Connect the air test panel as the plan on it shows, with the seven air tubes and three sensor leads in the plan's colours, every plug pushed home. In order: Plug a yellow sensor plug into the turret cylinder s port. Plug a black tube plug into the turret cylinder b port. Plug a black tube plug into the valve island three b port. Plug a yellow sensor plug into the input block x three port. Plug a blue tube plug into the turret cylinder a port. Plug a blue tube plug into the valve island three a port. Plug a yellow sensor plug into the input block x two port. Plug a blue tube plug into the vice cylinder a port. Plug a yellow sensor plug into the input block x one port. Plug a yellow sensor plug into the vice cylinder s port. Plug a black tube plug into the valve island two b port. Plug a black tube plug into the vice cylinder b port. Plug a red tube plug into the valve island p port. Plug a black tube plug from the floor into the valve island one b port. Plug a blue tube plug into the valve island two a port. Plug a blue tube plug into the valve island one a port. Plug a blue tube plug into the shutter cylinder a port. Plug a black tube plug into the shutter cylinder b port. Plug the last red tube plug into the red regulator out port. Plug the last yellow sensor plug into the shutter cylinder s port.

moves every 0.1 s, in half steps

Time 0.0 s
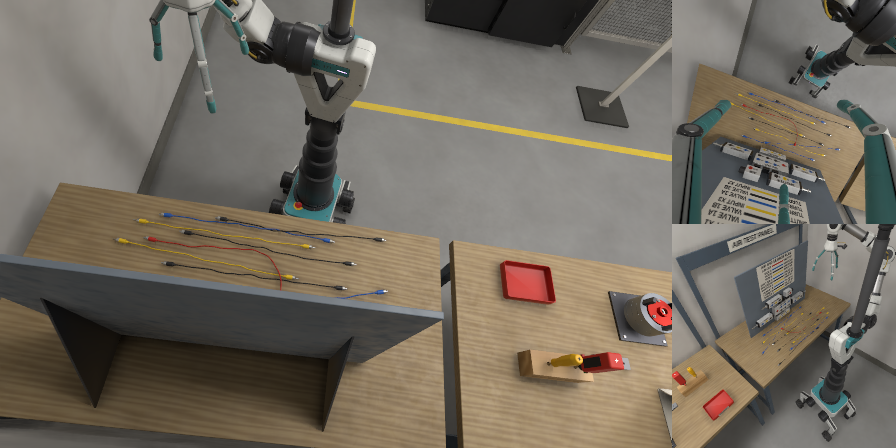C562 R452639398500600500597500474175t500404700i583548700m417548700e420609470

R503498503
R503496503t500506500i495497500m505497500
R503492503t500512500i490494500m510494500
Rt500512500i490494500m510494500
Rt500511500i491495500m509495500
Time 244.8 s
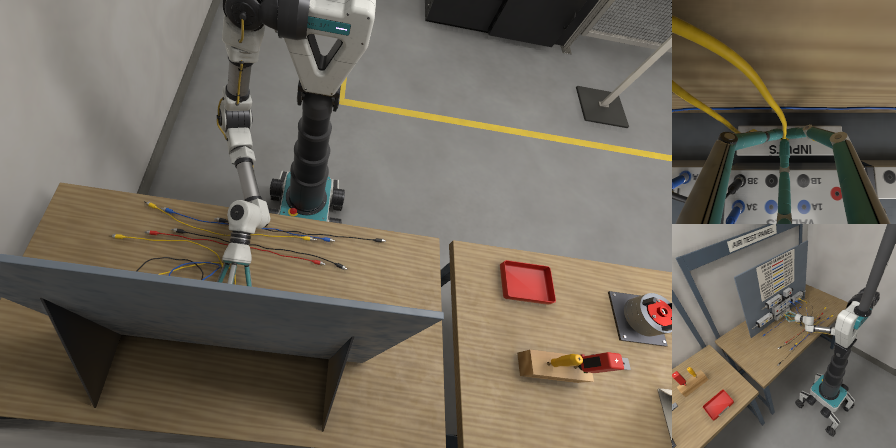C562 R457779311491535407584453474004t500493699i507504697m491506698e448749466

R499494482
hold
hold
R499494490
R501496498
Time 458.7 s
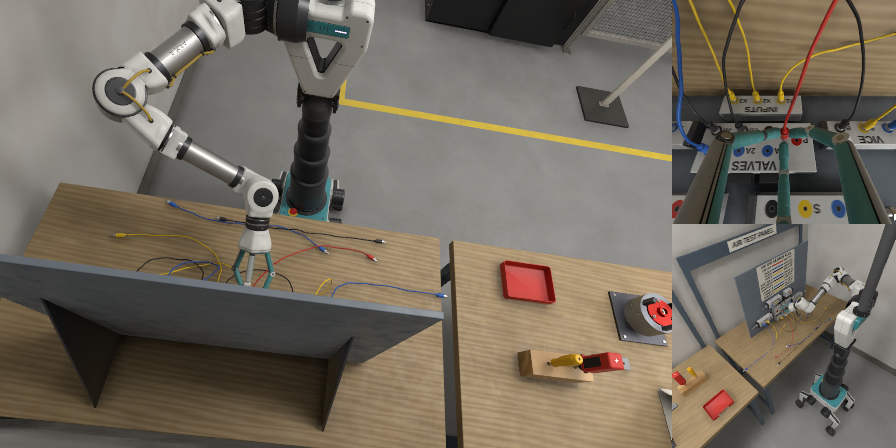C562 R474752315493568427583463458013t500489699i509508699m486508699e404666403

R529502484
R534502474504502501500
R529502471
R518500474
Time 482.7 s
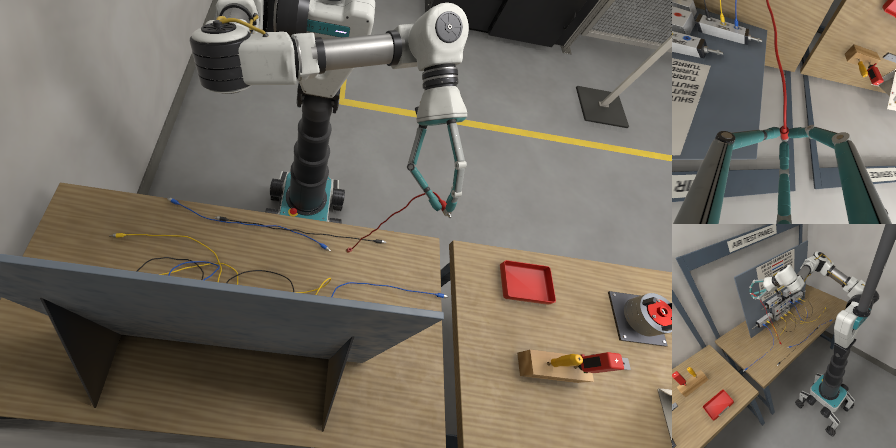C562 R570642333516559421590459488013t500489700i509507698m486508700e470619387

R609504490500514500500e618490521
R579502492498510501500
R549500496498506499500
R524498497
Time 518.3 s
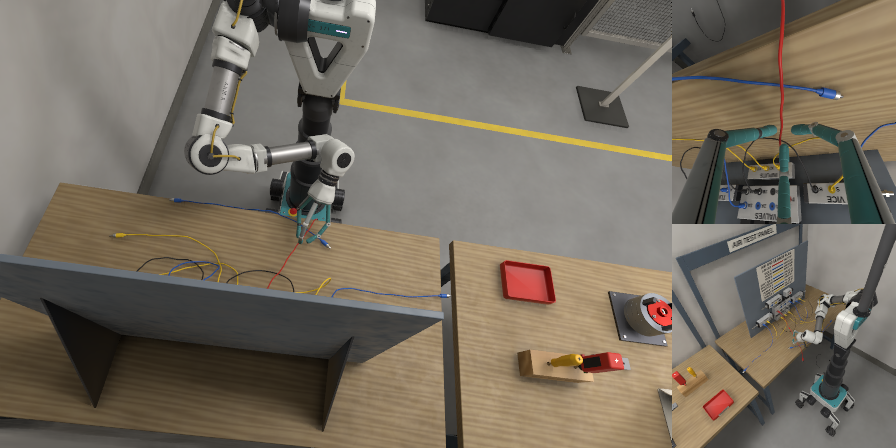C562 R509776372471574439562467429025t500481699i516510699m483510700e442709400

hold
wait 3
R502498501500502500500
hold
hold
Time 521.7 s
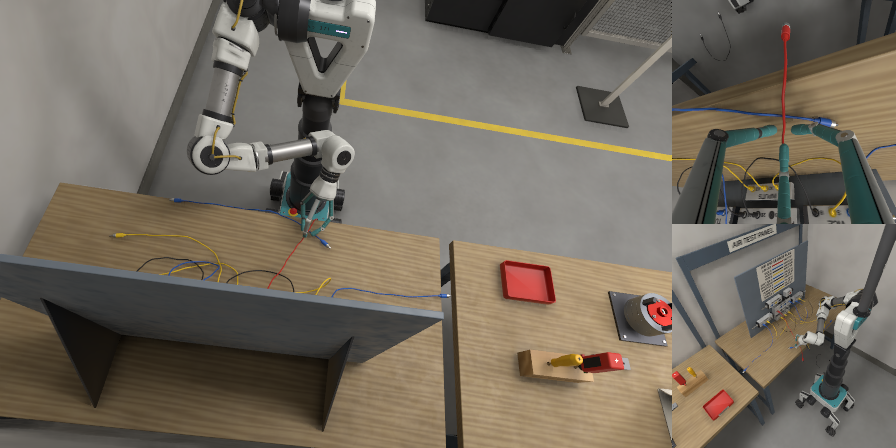C562 R512782380475581447562471427025t500481699i516510699m483510700e442713403

hold
hold
hold
hold
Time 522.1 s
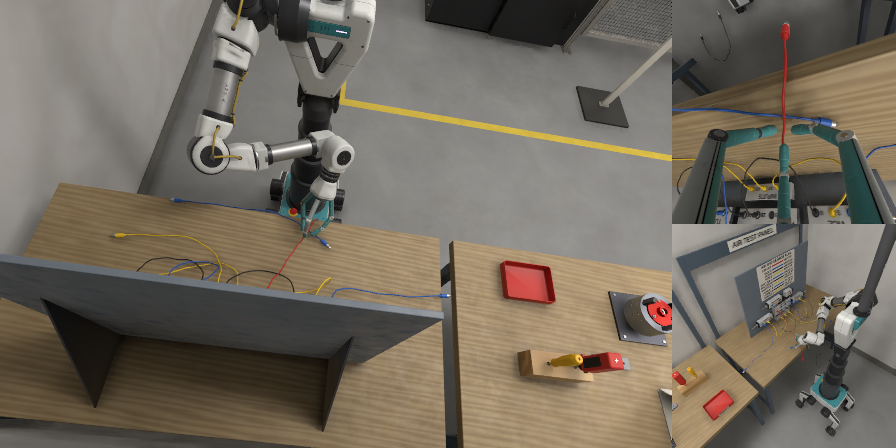C562 R512782380475581447562471427025t500481699i516510699m483510700e442713403

hold
hold
Rt500516497i483490494m503498500
hold
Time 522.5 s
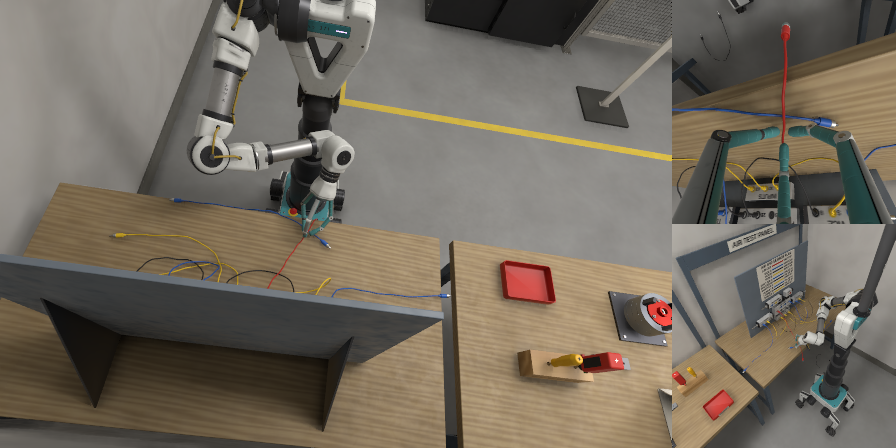C562 R512782380475581447562471427010t500491698i507504696m485509700e442713403

Rt500515497i483490493
Rt500515496i485491492
Rt500515496
Ri485489492
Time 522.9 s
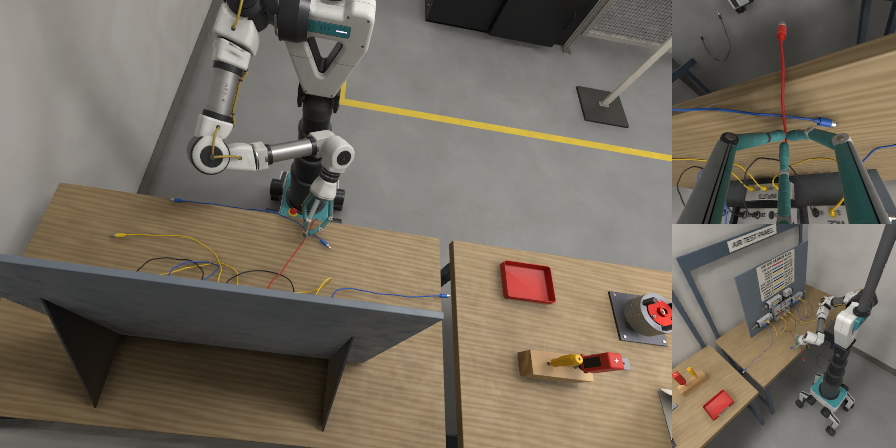C562 R512782380475581447562471427006t500496698i506507696m486508700e442713403

hold
hold
hold
hold
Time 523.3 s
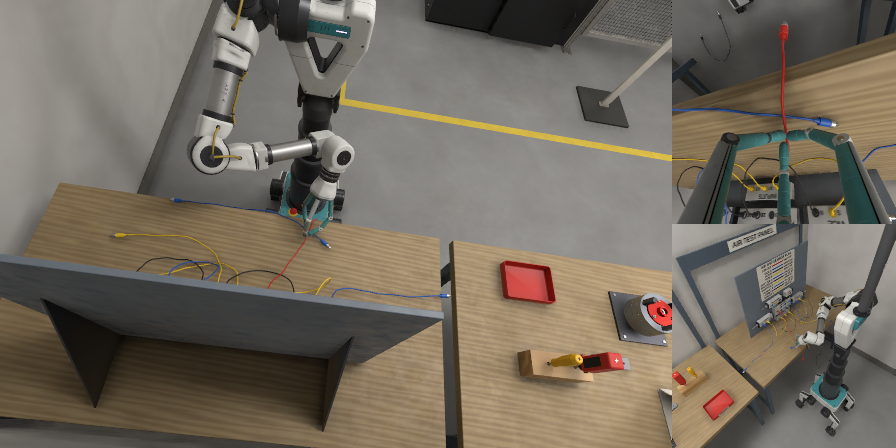C562 R512782380475581447562471427006t500497698i506508696m486508700e442713403

hold
hold
hold
hold
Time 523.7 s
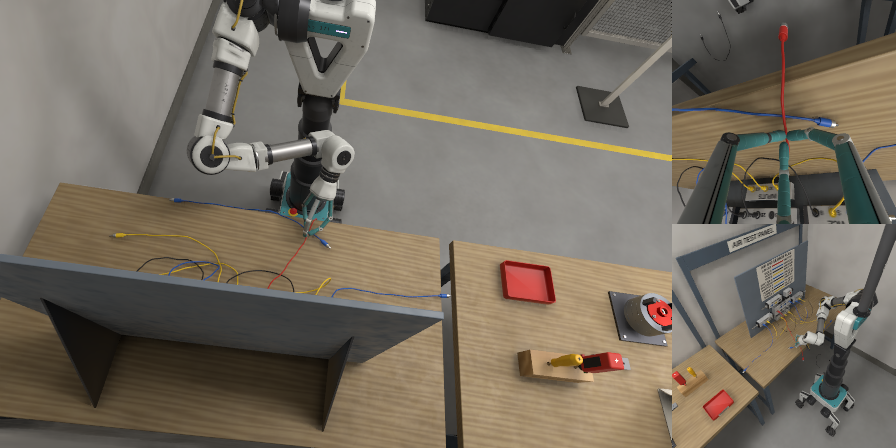C562 R512782380475581447562471427006t500497698i506508696m486508700e442713403

hold
hold
hold
hold
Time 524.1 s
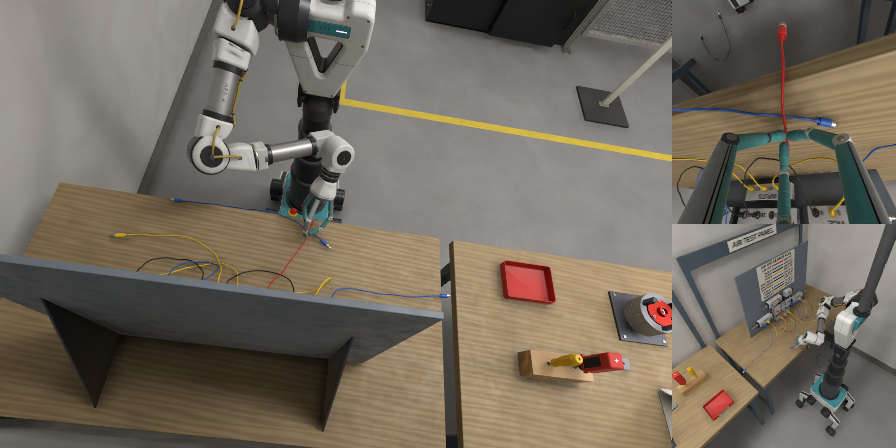C562 R512782380475581447562471427006t500497698i506508696m486508700e442713403

hold
hold
hold
hold
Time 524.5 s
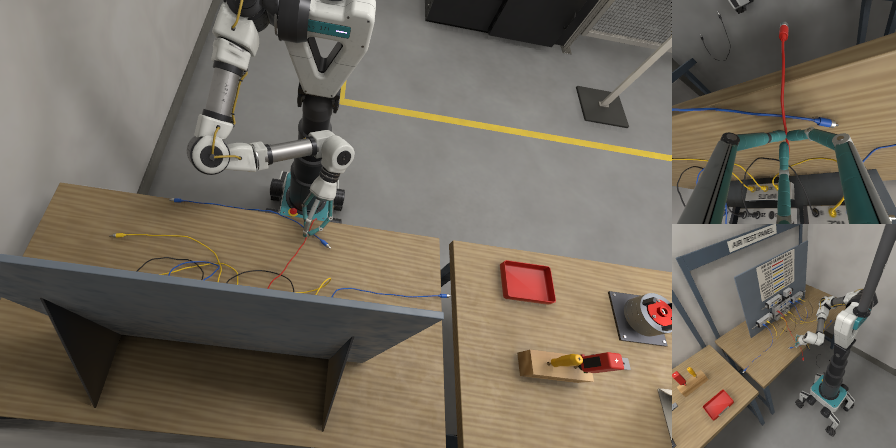C562 R512782380475581447562471427006t500497698i506508696m486508700e442713403

R501480498
R502458491500502500500e496480487
R502428485500504500500e496470480
R501406481e500448465
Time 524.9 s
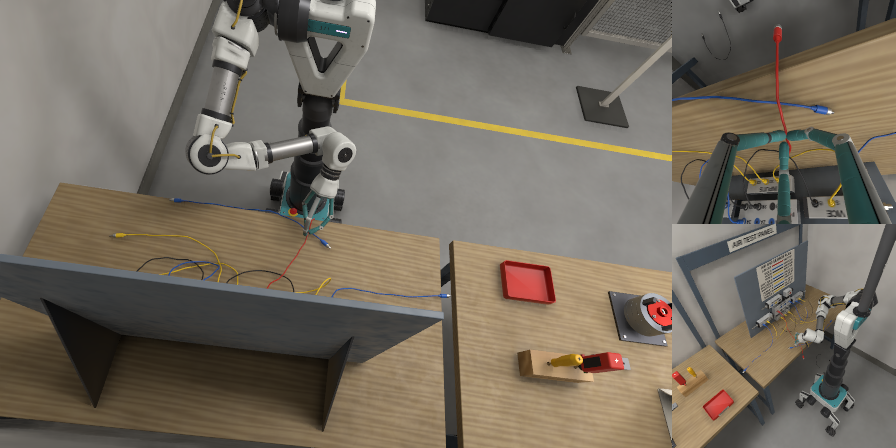C562 R512774379475581447561471426006t500497698i506508696m486508700e441710401

R502394477500506500500e503424451
R502388477e507396438
R502388477500506500500e511380437
R502388477501506502500t500511495e511376443
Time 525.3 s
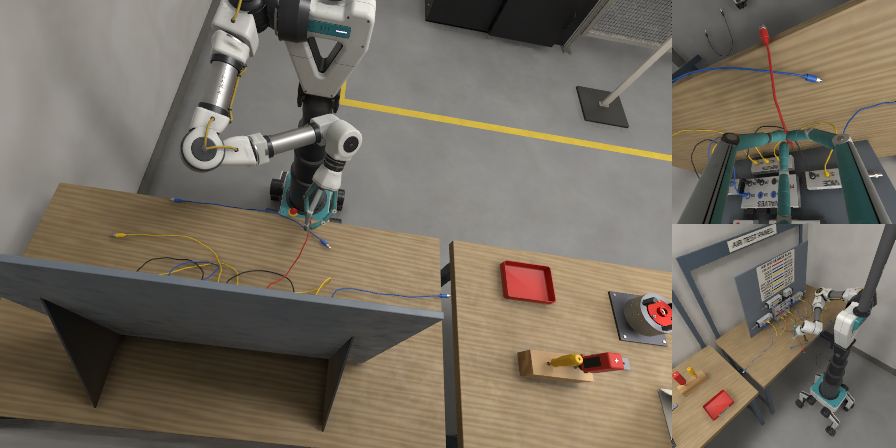C562 R512756374474581448559470425006t500497698i505508696m486508700e443695391

R506388471501510502500e517370449
R513392465502514499500e523360456
R528406453504522499500e539360462
R544422442506528498500e554370470
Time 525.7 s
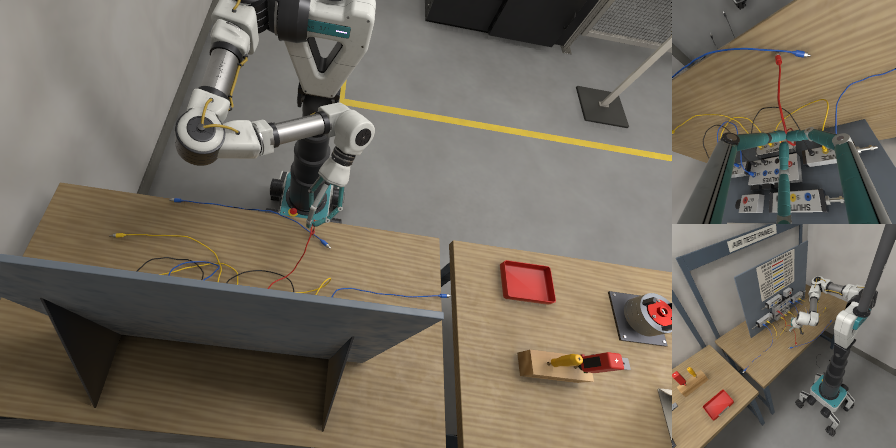C562 R514738368469582451551471419005t500498698i505507696m486508700e447672383

R559448436507534496500e567390479
R566470433509536493500e577410486
R568488433509536493500e577450493
R568498433506536492500e576484497
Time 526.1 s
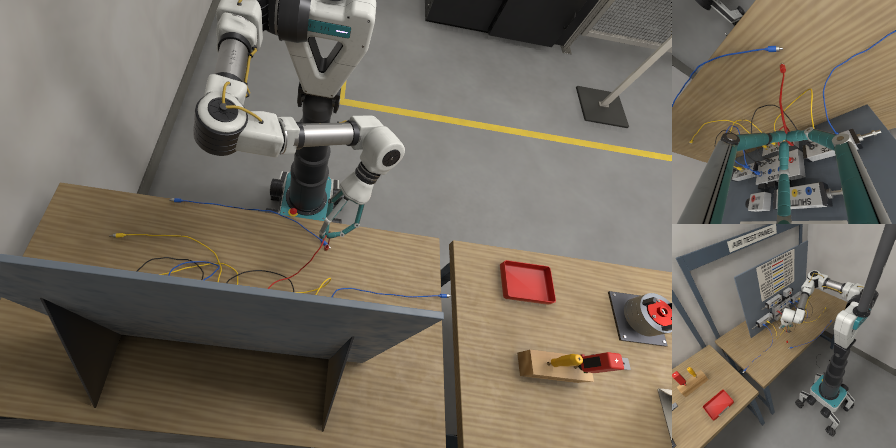C562 R524734356462585463532474409005t500498697i505507696m486508700e460656380

R567508435506536492500
R564518440504536491500
R559536446504534493500
R553552454504532493500
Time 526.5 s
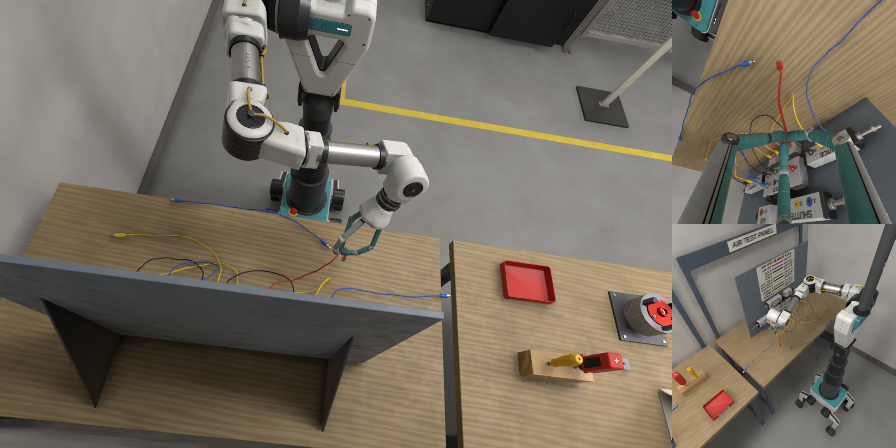C562 R535738347459587474510477403005t500498697i505507696m486508700e473659380

R542568465502526493500
R531576477500522494500
R520582488498516494500
R513582496499514496500
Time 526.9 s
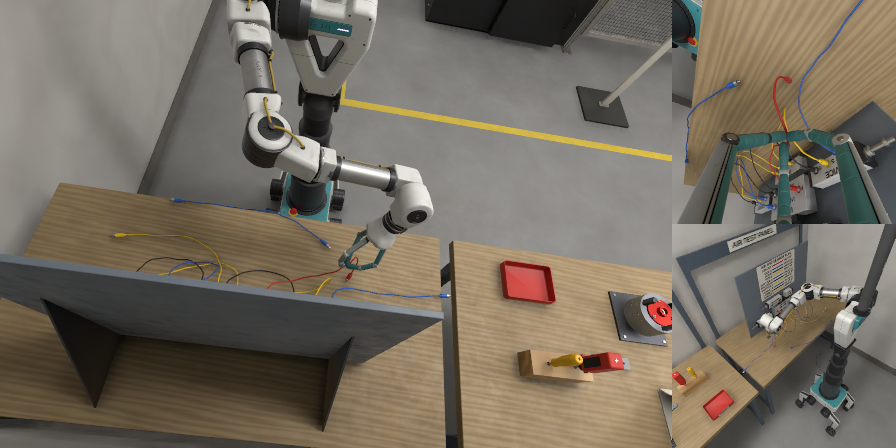C562 R540752343459589481496478403005t500498697i504507696m486508700e483668383

R508582500499510496500e519546509
R508582500501510496500e522546510
R506582500501510496500e520544511
R506582500501510496500
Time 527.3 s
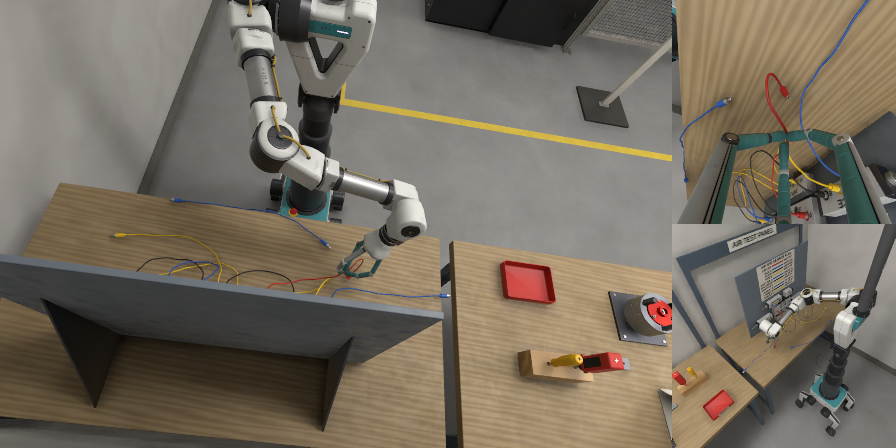C562 R541765343459590484490479403005t500498697i504507696m486508700e487676385

R507580502499508498500
R507576502499508498500
R504568501499506498500
R504560501
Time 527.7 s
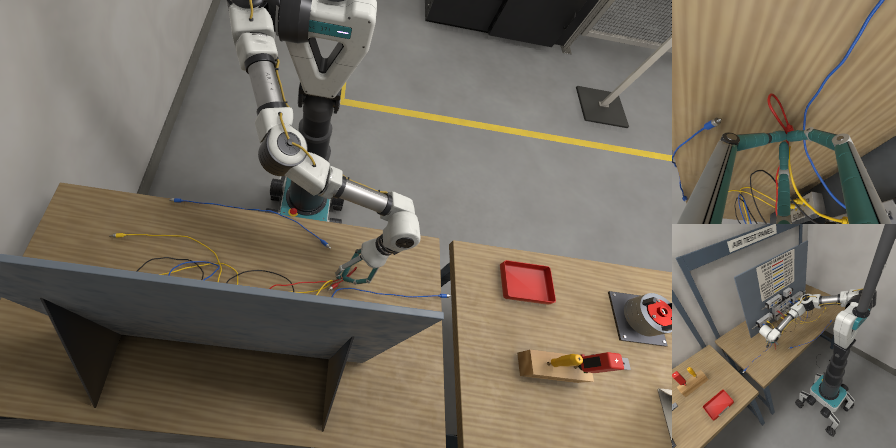C562 R542780343460591487485479403005t500498697i504507695m486508700e491684388

R502548501
R501534502
R501520502
R501510502
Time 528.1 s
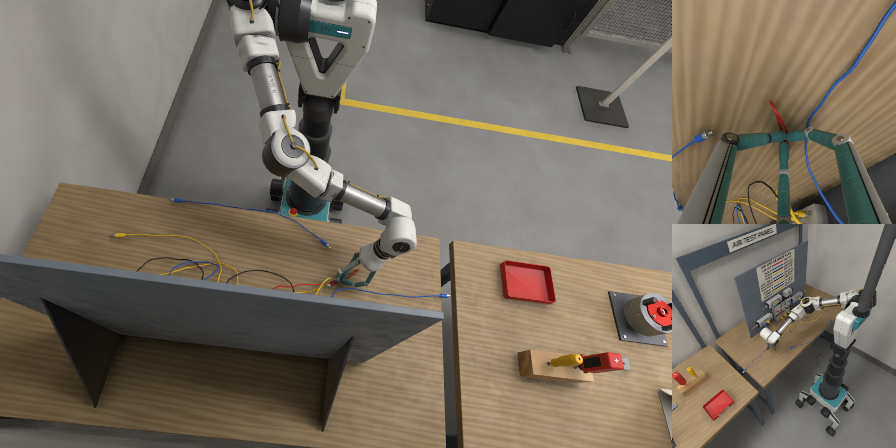C562 R542786343460591487484479403005t500498697i504507695m486508700e493688390

hold
hold
hold
hold
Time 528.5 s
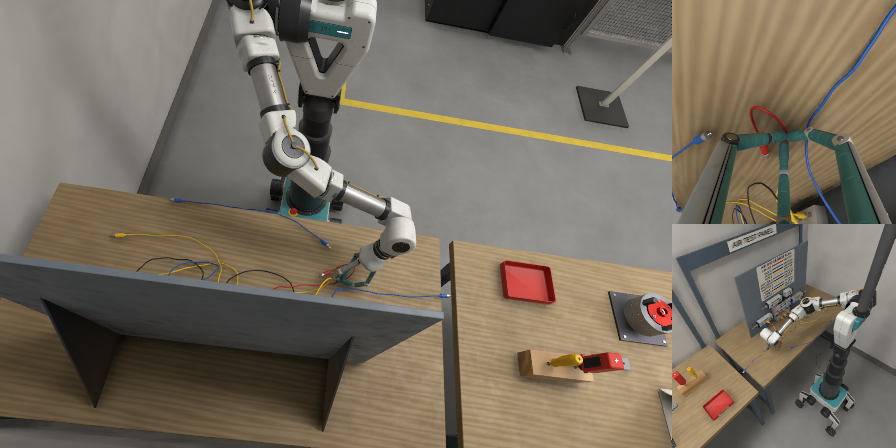C562 R542786343460591487485479403005t500498697i504507695m486508700e493689390

hold
hold
hold
R499498502
hold
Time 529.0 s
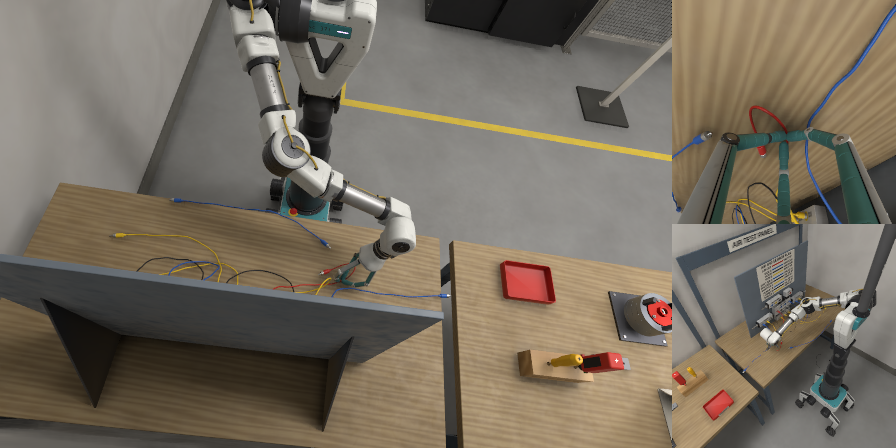C562 R542786343460591487485479403005t500498697i504507695m486508700e493689390

hold
hold
Rt500486503i509500505m502499500
Rt500478503i516503505m497502500
Rt500475502i519506505m495503500
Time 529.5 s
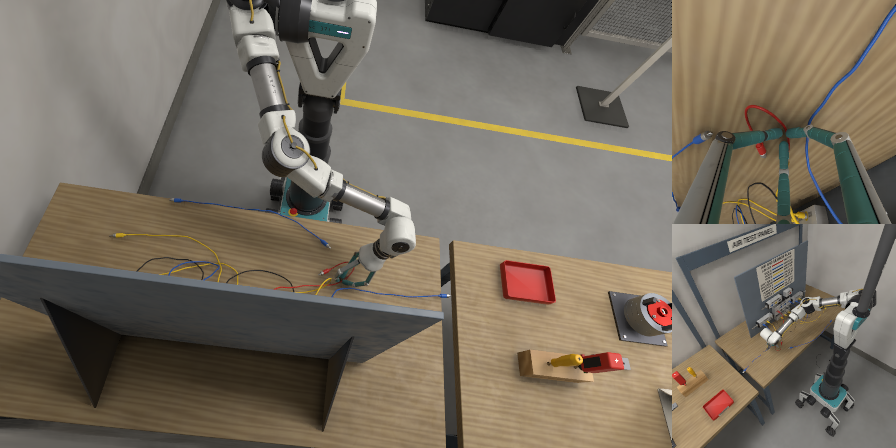C562 R542786343460591487485479403017t500485700i512507699m486508700e493689390

Rt500490500i509504501
Rt500501500i501501500
Rt500502499i496499498m502499499
R501496502t500505498i490495497m509495498
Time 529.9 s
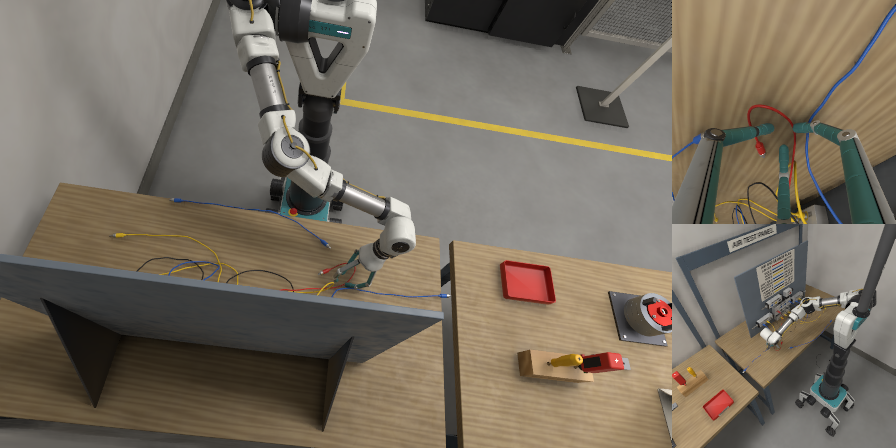C562 R542786343460591487484479403031t500476700i519510700m482510699e493689390

R501486504t500502500i499500500m499501500
R500472508i503502501e493478490
R498460515499494502500m495503501e485472485
R493452521498486507500
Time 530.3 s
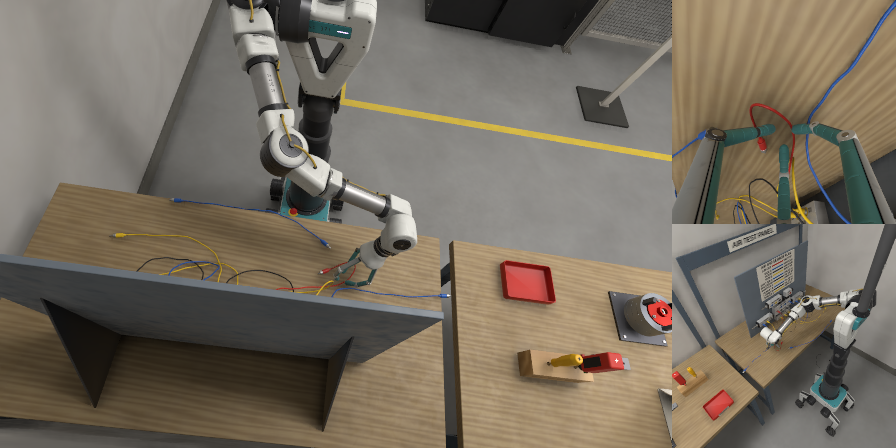C562 R542783344460591486485479403029t500478700i518510699m482511699e491686389

R490448530495478512500
R487446535494470514500
R486446539492466517500
R486446537490466517500
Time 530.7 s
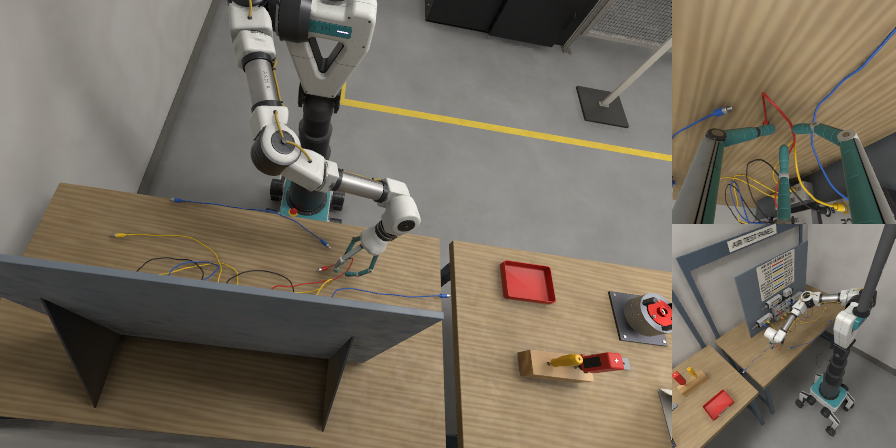C562 R540774348456587476503475403030t500478700i519511700m482511699e486680386

R489452534492470515500
R489460528493476512500
R491472521496482509500
R496480514498488507500
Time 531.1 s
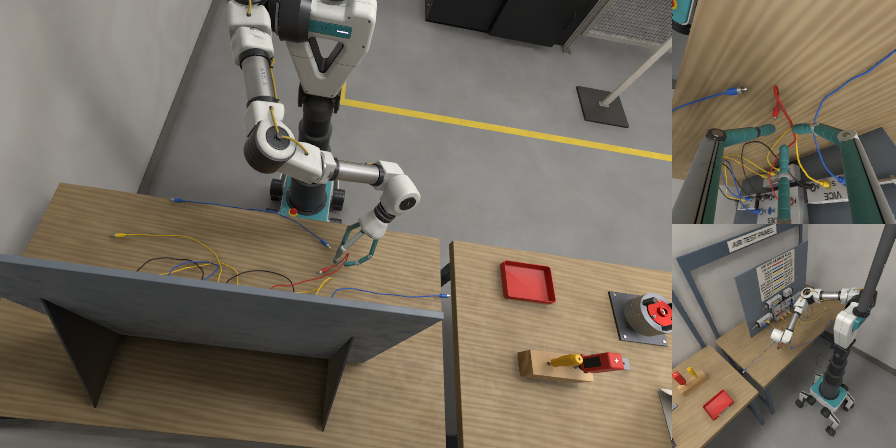C562 R538767352455582466519471406030t500478700i519511700m482511699e484676384

R498488509
R499492504499498502500
Re504492499
R501498502
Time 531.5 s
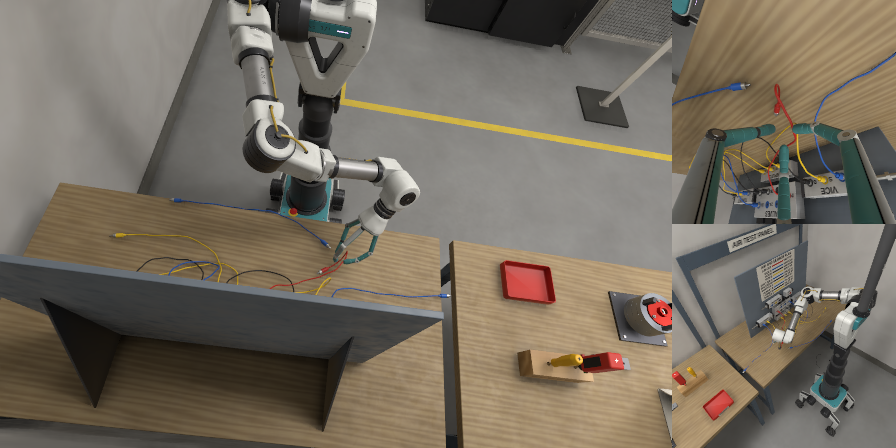C562 R537765353455581463523471407030t500478700i519511700m482511699e484675384

hold
hold
hold
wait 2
R499498502500498500500
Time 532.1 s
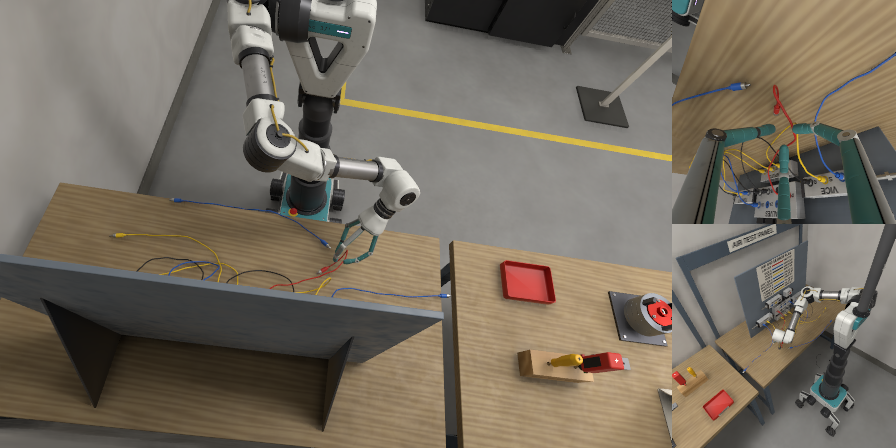C562 R537765353454581463523471407030t500478700i519511700m482511699e484674384

R482494503500494500500
R457488504499486498500
R423480505501476498500
R394474507503468497500e368456483
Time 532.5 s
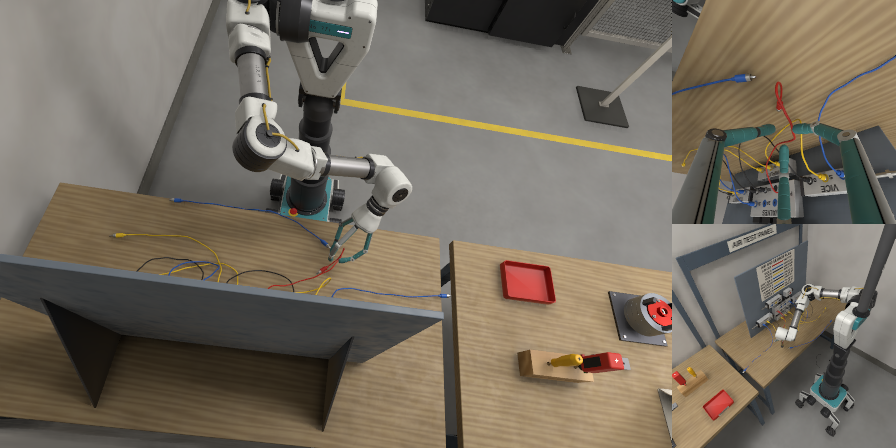C562 R531764353458581460530471409030t500478700i519511700m482511699e476672382

R375470506505462496500e341442491
R367468509505460496500e335436503
R363468510505460496500e331440519
R363468510506460498500e325438535
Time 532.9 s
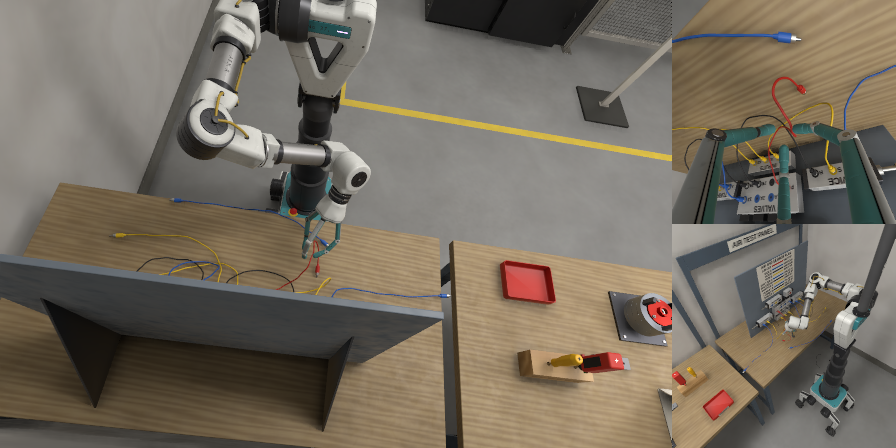C562 R510759353470583453550472418030t500478700i519511700m482511699e448661382

R365468509506460498500e327442551
R367468509506460498500e317464575
R369466508506460498500e307494603
R371470508504460499500e308518628
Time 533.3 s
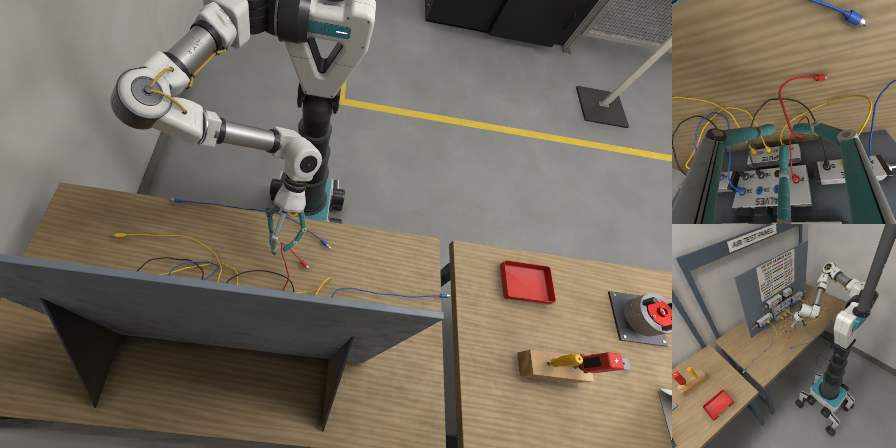C562 R487754354483585451568474431030t500478700i519511700m482511699e416654393

R381472507504464499500e333526635
R400474506502468499500e366512628
R426480504502476501500e406508602
R453484503501484502500e438506574
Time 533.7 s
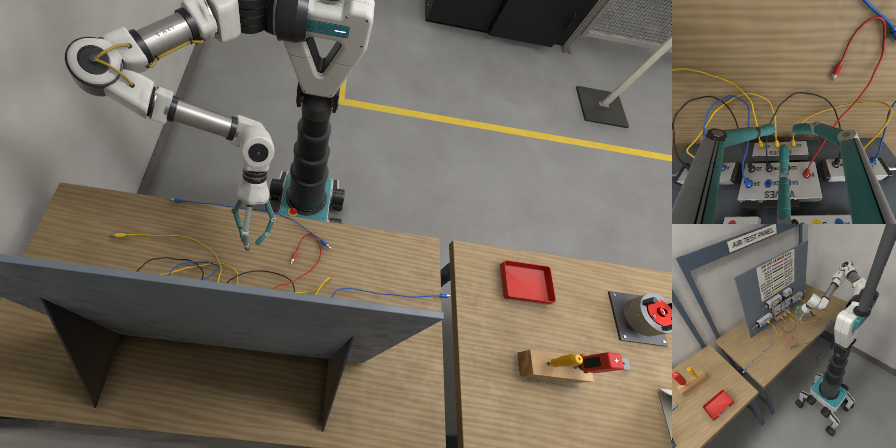C562 R469750355494586450580474445030t500478700i519511700m482511699e391657415

R477490500501490502500
hold
hold
hold
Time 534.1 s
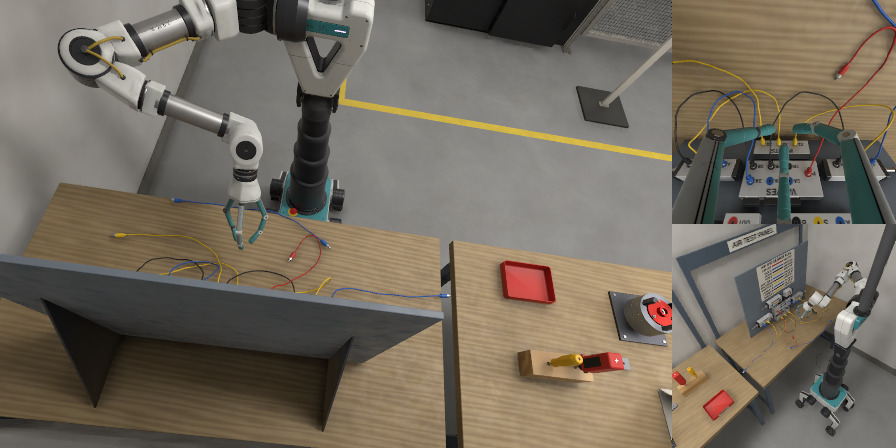C562 R466749355496587450582475449030t500478700i519511700m482511699e388658419

hold
hold
hold
B497500500
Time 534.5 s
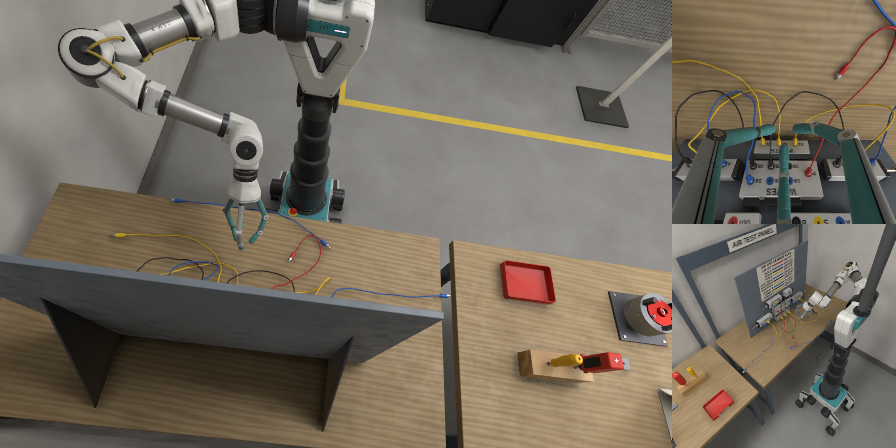C562 R466749355495587450582475449030t500478700i519511700m482511699e388658419

B489500500
B478500500
R502496508 B466500500
B456500500
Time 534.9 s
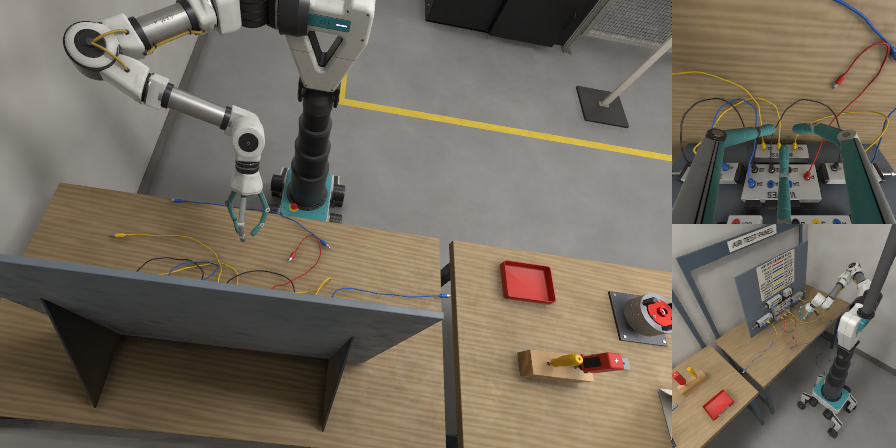C562 R467749364495587450582475449030t500478700i519511700m482511699e388658428

B447500500
B441500500
B436500499
B434500499
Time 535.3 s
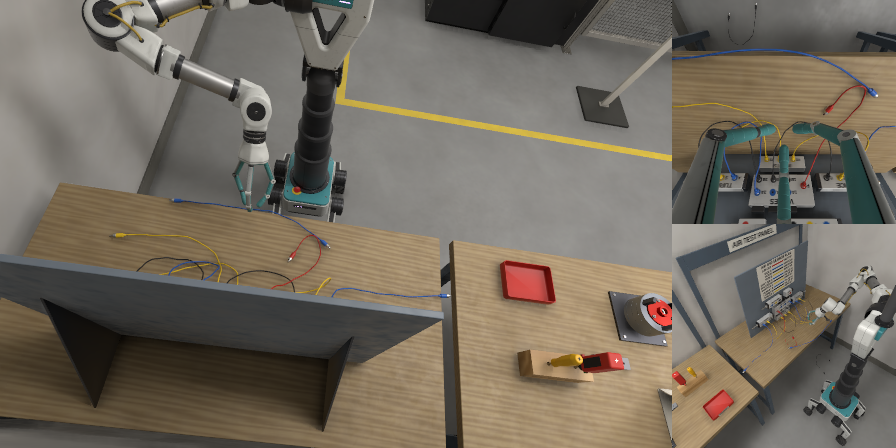C562 R469749385495587450582475449030t500478700i519511700m482511699e391658453

B434500500
B437500500
B442500499
B449500499
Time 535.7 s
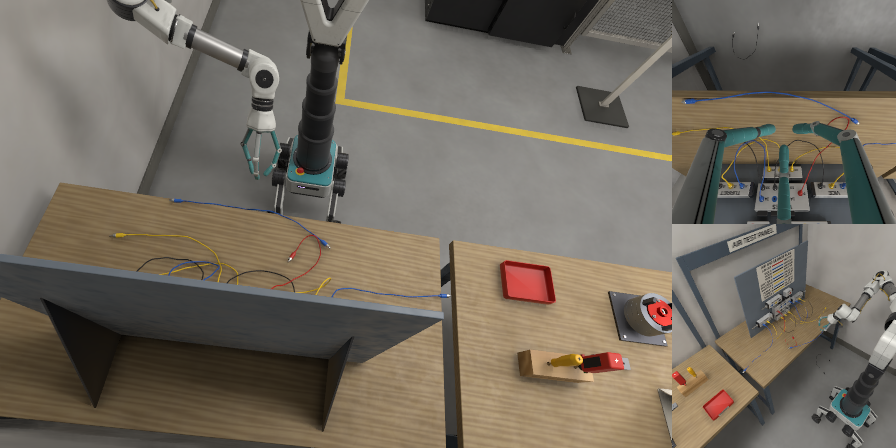C562 R471749413495587450582475449030t500478700i519511700m482511699e394658480

B457500500
B467500500
B479500500
B491500500
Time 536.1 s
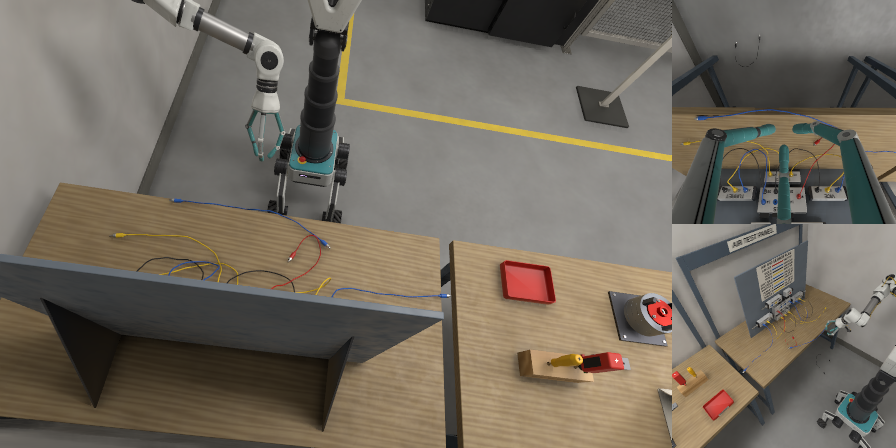C562 R473749431495586450582475449030t500478700i519511700m482511699e395658494

hold
hold
hold
hold
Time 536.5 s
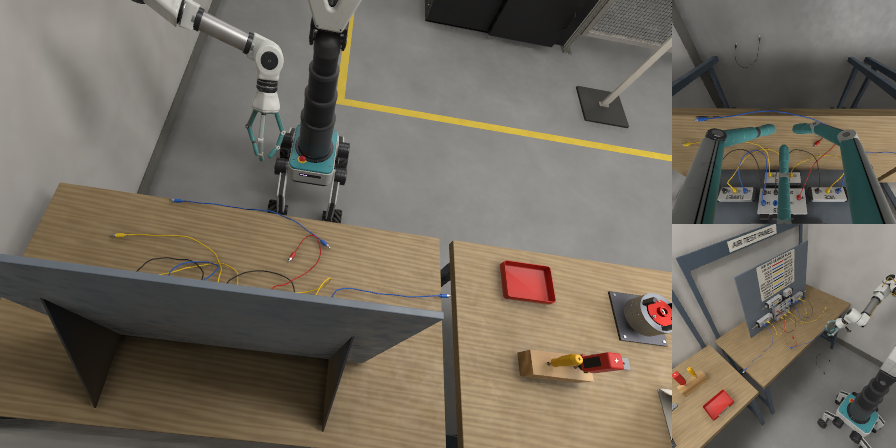C562 R473749431495587450582475449030t500478700i519511700m482511699e395658495

R503498503
R502504501e496516507
R502510501e491534513
R502518501e490550515
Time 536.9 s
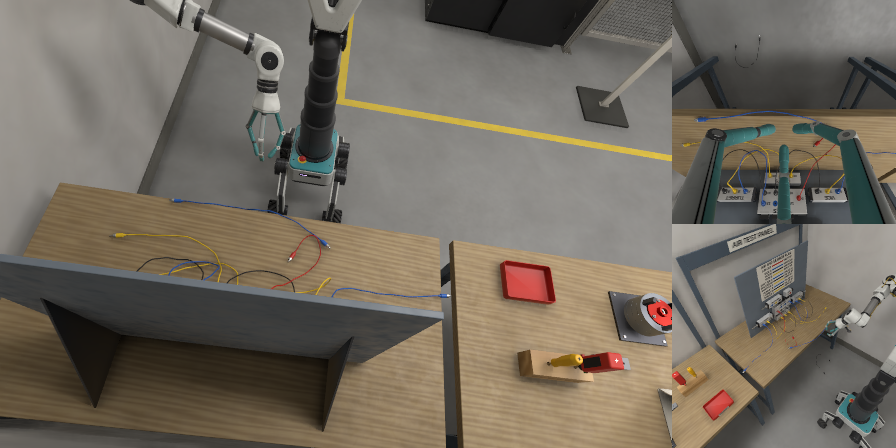C562 R473749431495587450582475449030t500478700i519511700m482511699e395660495

R502526501e490558515
R502534501e490564515
R502542501e490572515
R501550502e491578513
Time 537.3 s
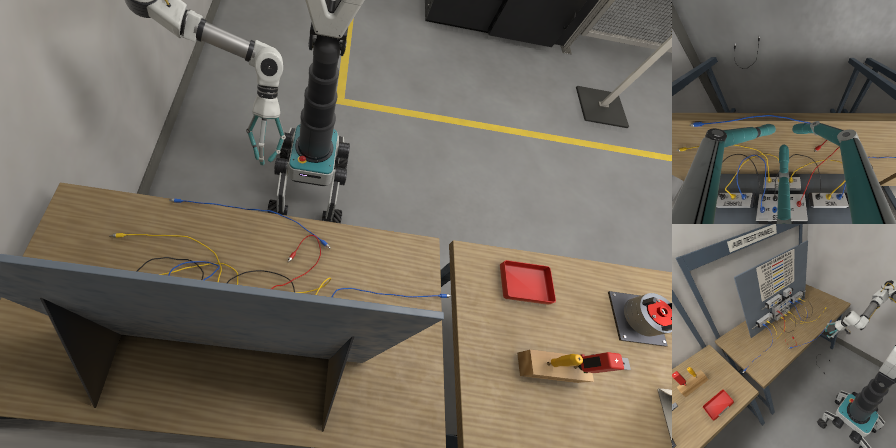C562 R474756431495587450582475449030t500478700i519511700m482511699e394671497

R501558502e491584513
R502564501e493588512
R502560501e495580510
R503554503e494572508
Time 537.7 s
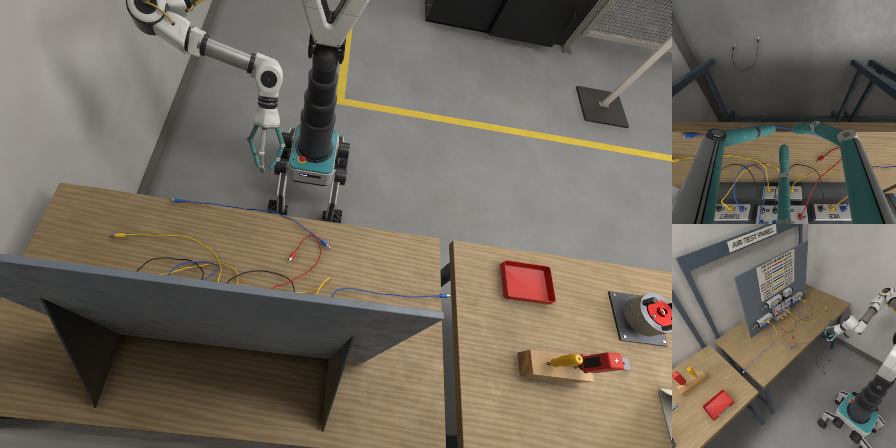C562 R473767431495587450582475449030t500478700i519511700m482511699e394685498

R503552503e494570508
R502548501e493566506
R502548501e493568506
R502550501e493568504
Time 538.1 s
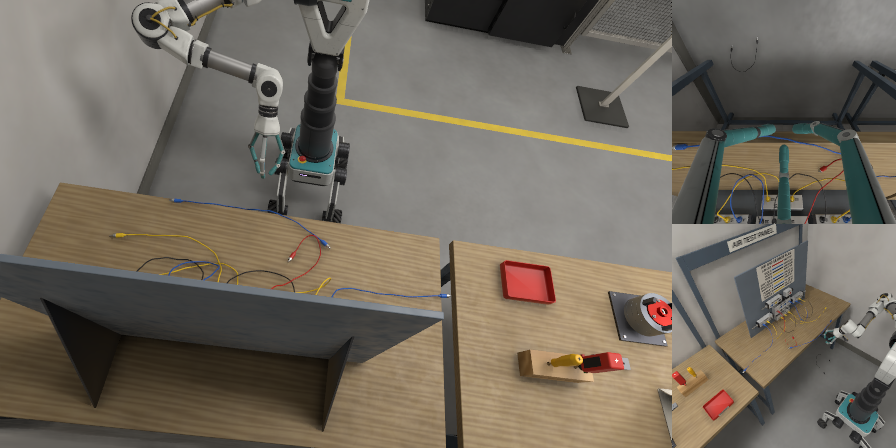C562 R473776431495587450582475449030t500478700i519511700m482511699e393697498

R502552501e493572504
R502554501e493574504
R502556501502500499500e493574504
R501554502e493572504
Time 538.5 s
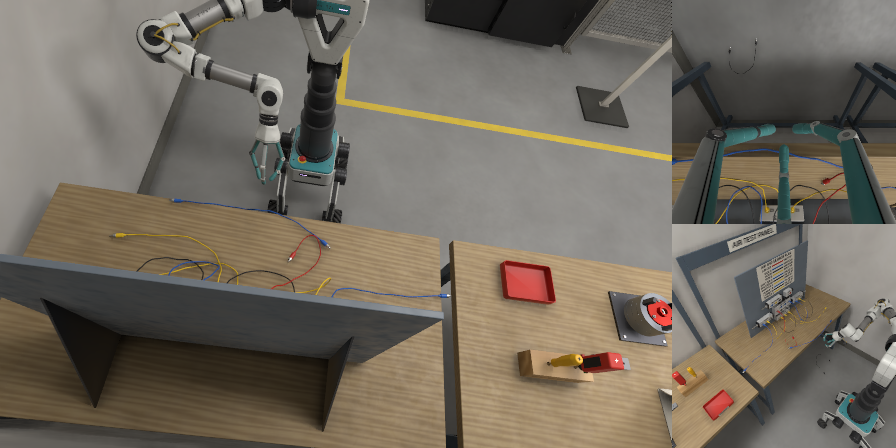C562 R474785431495587451582475449030t500478700i519511700m482511699e393710498

R501556502e492570502
R501558504e494570500
R503566503502500501500e495572497
R503570503504500501500e496568495
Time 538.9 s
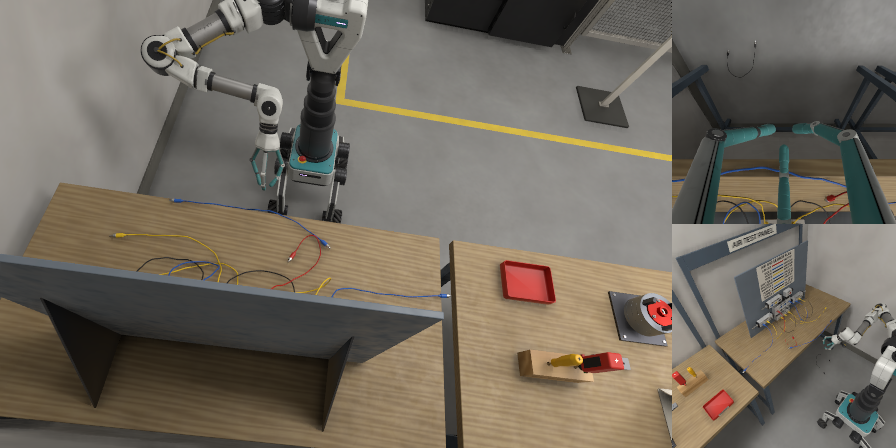C562 R473796431495587452582476448030t500478700i519511700m482511699e392722497

R504572505506500500500e496566495
R502574506506500500500e494562495
R502570506506500498500e494560493
R502576506508500500500e494564493
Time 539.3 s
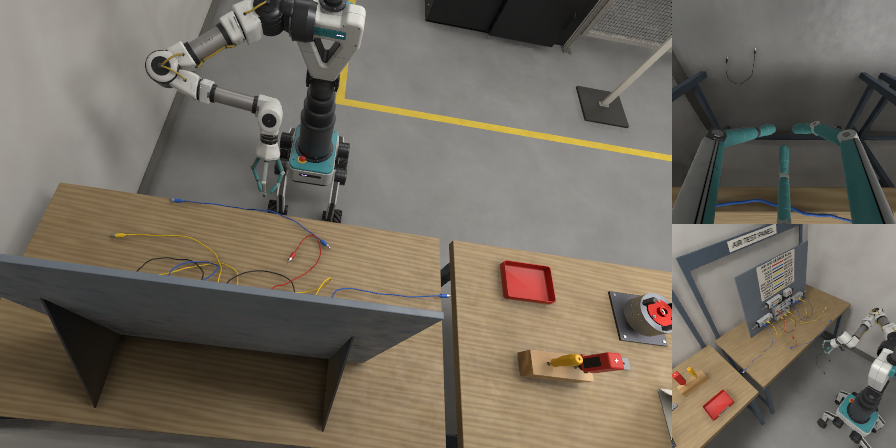C562 R473807432496589454582477448030t500478700i519511700m482511699e392733495

R502578508508500500500e495566491
R502580508508500500500e495568491
R503584510508500500500e495568491
R503582510508500500500e495568491
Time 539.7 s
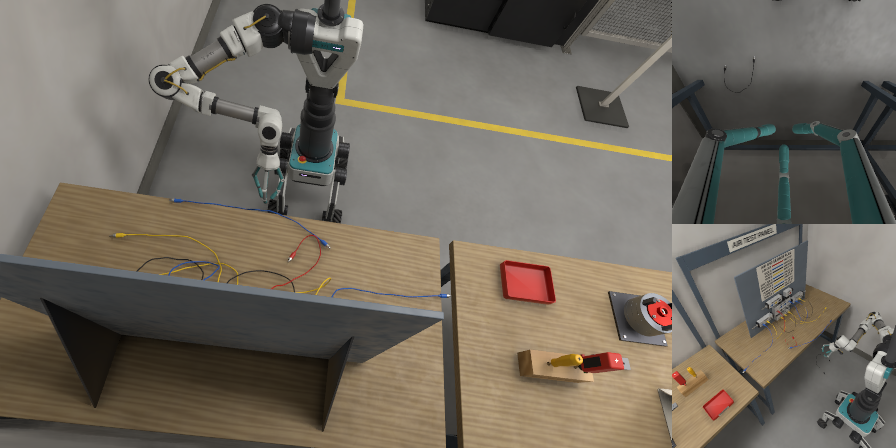C562 R474821433496591459582479447030t500478700i519511700m482511699e392745493

R503582512508500500500e495566491
R503578512508500500500e495564491
R503576512510500499500e495562491
R503578512510500499500e495564491
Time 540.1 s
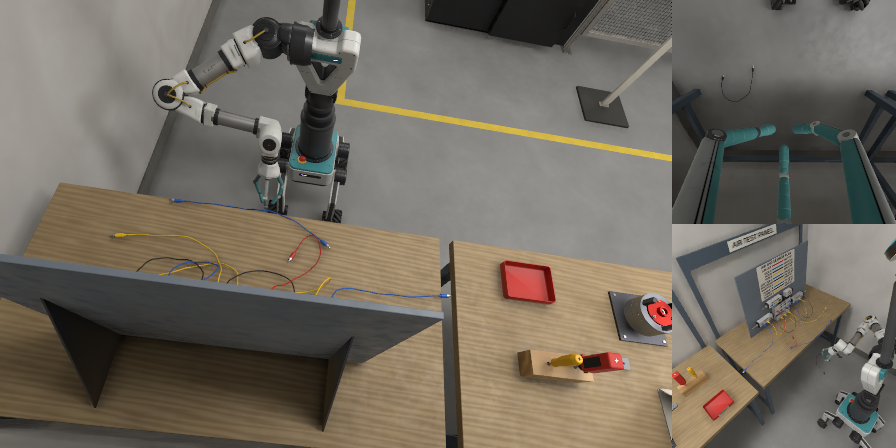C562 R474836435496593464582482446030t500478700i519511700m482511699e392757490

R503578512510500499500e495564491
R504580513510500499500e495566491
R503580516510500499500e495566491
R503580516510500499500e495566491
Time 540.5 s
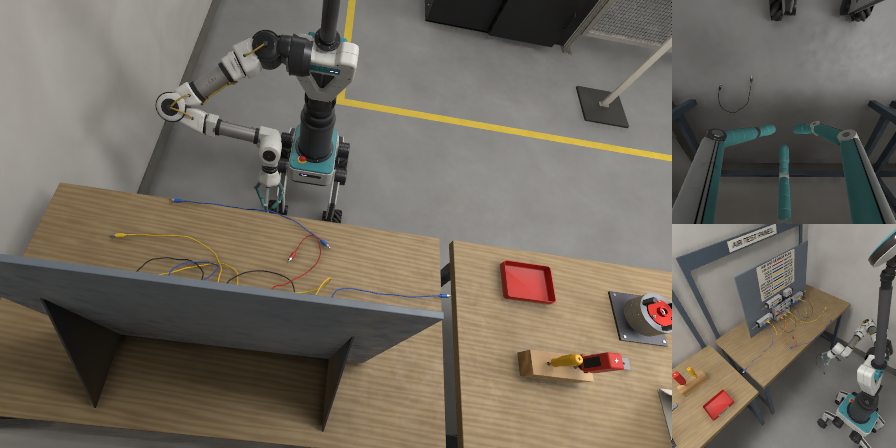C562 R474852438497595470582485444030t500478700i519511700m482511699e391768488

R503580518510500499500e495566491
R503580518510500499500e495566491
R504578520510500499500e495566491
R504578520510500499500e495566491
